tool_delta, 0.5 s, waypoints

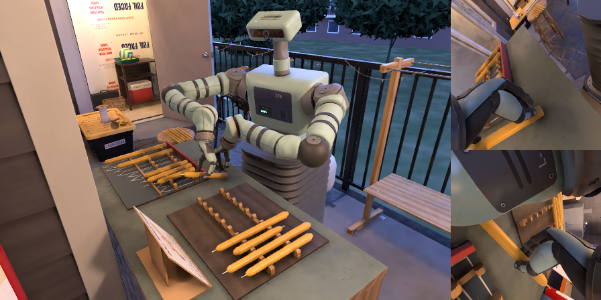R -109 536 914, -51 86 -9, 60 27 -75, 15, tips 12 25 104, 17 52 105, 3 53 106. L -33 571 1005, 7 98 -16, 76 -16 -63, 6, tips 13 -30 104, 18 -49 106, 4 -49 105. Base. Camera 1468, -2 44 90, 100 4 0

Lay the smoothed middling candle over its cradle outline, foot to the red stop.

R499497501499501500485t502519493i500486495m500494498 L500494500500500500501t500500500i500500500m500500500 B500500500
